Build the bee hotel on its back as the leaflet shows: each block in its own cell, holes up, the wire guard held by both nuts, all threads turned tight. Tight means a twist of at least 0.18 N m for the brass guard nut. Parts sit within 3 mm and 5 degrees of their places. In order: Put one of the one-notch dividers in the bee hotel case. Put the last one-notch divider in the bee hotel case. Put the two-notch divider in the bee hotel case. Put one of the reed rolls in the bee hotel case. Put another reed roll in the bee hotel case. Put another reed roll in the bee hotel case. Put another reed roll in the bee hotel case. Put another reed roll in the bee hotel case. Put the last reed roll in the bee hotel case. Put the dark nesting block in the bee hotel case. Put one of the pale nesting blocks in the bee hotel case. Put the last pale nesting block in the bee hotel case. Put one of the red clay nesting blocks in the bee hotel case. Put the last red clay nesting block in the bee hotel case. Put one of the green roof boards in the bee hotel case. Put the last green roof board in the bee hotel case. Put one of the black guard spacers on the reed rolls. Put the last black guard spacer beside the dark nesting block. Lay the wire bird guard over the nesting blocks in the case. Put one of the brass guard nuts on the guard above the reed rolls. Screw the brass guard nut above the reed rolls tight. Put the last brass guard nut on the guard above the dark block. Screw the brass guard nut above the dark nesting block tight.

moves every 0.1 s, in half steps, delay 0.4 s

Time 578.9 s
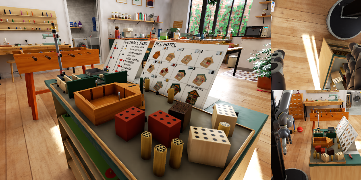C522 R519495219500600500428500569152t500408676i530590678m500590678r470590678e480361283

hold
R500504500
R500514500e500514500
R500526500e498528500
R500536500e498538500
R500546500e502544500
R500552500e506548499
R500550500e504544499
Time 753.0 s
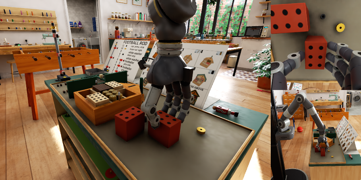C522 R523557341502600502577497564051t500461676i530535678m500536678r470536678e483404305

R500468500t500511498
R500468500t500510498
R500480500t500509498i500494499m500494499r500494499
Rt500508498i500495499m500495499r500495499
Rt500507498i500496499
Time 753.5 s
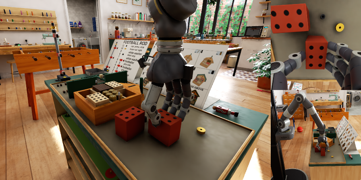C522 R523555341502600502577497564048t500464676i530535678m500535678r470535678e482402304

Rm500496499r500496499
R500494500
R500482500
R500466500
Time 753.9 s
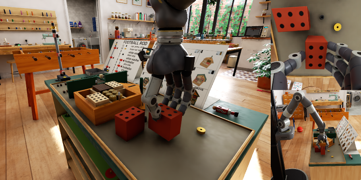C522 R523551341502600502577497564048t500463676i530535678m500535678r470535678e479400303

R498444500
R495428509
R481432531e460472490
R464446556
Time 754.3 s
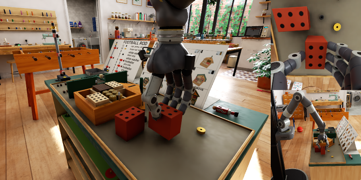C522 R523549341502600502577497564049t500463676i530535678m500535678r470535678e478399303

R455466572
R450482579
R450492581
R450496579
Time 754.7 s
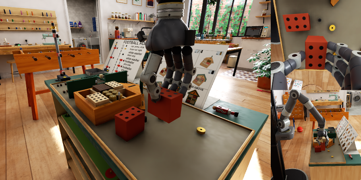C522 R521536344503600502577497564049t500463676i530534678m500535678r470535678e470393299

R450498579
R450498581
R450500581
R452506579
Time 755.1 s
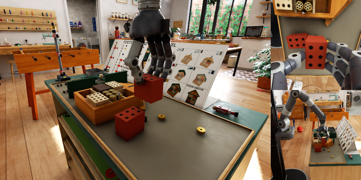C522 R512531359503600502577497564049t500463676i530534678m500535678r470535678e465392306

R455516572
R461524559
R477528536
R494526511
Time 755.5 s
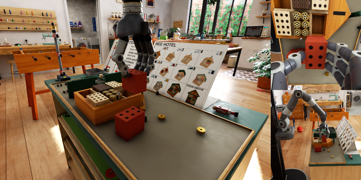C522 R499532379502600501577497564049t500463676i530534678m500535678r470535678e463394316

R500516500
hold
hold
hold
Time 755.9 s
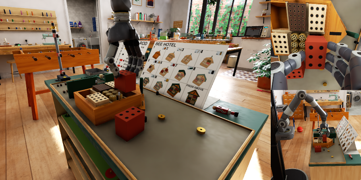C522 R491536392502600501577498564049t500463676i530534678m500535678r470535678e464398326

R502498498
R502502498
R500508500500500498500
R500514500
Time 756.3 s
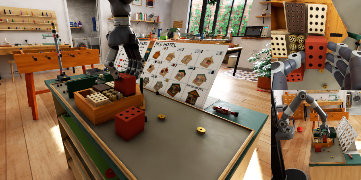C522 R491539392502600502577497564049t500463676i530534678m500535678r470535678e464399327

hold
R500500498
hold
hold
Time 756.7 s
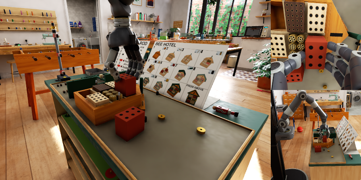C522 R491541392503600502577497564049t500463676i530534678m500535678r470535678e465400327

R500506500
R500514500
R500522500e515514506
R500524500e517516507
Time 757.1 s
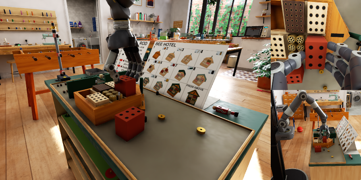C522 R491542392503600502577497564049t500463676i530534678m500535678r470535678e465400328

R500522498500500502500e511514508
R498518500t500506498i500497499m500497499r500497499
Rt500502500i500499500m500499500r500499500
Rt500499500i500501500m500501500r500501500
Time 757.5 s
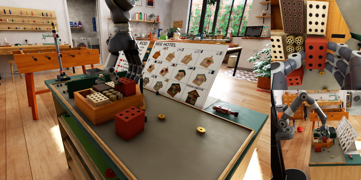C522 R491545392503600502577497564049t500463676i530534678m500535678r470535678e467402329

Rt500498500i500502500m500502500r500502500
Rt500497500i500504500m500504500r500504500
Rt500496500i500505500m500505500r500505500
hold
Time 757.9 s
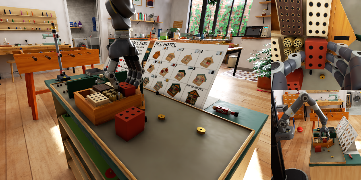C522 R490550392502600501577497564049t500462676i530535678m500535678r470535678e469405331

Ri500502500m500502500r500502500
hold
hold
R501486494t500492500i500508500m500508500r500508500
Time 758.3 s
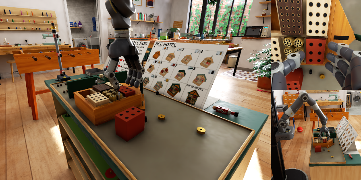C522 R491549392502600502577497564055t500460676i530538678m500538678r470538678e468404331

R503470483500498500500t500483500i500517500m500517500r500516500
R507464456500496500500t500484500r500516500
R511466429500494500500
R513476413500494502500
R515488404498494502500
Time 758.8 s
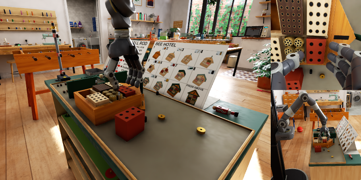C522 R491548392502600502577497564061t500457676i530541678m500541678r470541678e468404330

R515498400498492500500
R515504402498492500500
R514512407498494502500
R513520417498496502500
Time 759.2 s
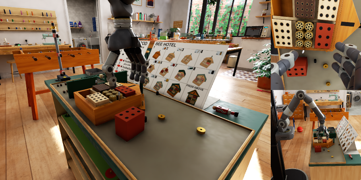C522 R493541378502600502574497567091t500442676i530556678m500556678r470557678e465396318

R509526442500496500500
R504526471
R502518489
R502506498498500500500
